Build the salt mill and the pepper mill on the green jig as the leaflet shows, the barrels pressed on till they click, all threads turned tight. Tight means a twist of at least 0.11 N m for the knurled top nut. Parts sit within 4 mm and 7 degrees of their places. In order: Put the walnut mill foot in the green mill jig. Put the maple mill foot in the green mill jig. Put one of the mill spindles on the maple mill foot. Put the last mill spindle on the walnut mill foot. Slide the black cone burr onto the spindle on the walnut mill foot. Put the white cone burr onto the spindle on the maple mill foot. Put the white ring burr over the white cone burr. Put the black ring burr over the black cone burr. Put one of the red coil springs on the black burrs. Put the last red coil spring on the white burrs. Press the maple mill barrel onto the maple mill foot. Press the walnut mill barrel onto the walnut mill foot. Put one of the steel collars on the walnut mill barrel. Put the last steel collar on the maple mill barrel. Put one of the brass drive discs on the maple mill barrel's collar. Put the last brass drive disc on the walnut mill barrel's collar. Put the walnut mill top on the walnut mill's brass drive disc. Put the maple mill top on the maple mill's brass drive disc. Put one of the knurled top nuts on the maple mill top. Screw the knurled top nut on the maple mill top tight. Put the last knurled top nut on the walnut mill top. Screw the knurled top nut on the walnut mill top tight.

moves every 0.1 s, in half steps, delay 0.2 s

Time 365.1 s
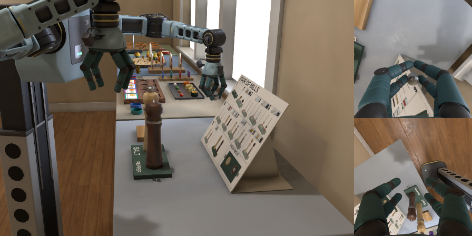C518 R461549468500600500405500532048t518468631i519532631m481532631r481468631e397524437 L534590604500600500579500562000t518508628i519494627m481483630r481517631e476529655

L413460390499490502500e521478458
L413460390499490502500e521480452
L413460390499490502500
L413460390499490502500
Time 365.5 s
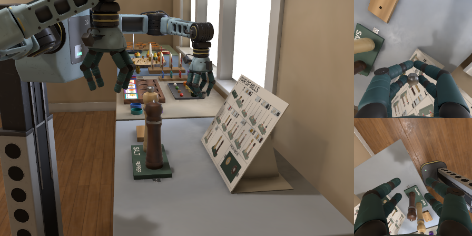C518 R461549468500600500405500532048t518468631i519532631m481532631r481468631e397524437 L521583586501600500575499566000t518508628i519494627m481483630r481517631e478526652

L413460390499490502500
L413460390497488501500
L413458390497490501500
L414458392498490499500
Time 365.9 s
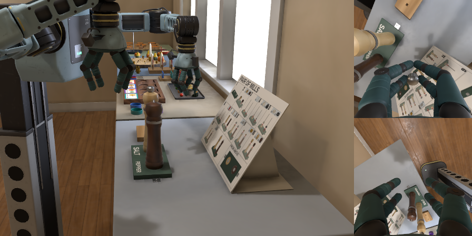C518 R461549468500600500405500532048t518468631i519532631m481532631r481468631e397524437 L507576568500600501571499571000t518508628i519494627m481483630r481517631e482523642

L414458392498490499500
L414460392500490500500
L417464396499490502500
L421470403497490501500
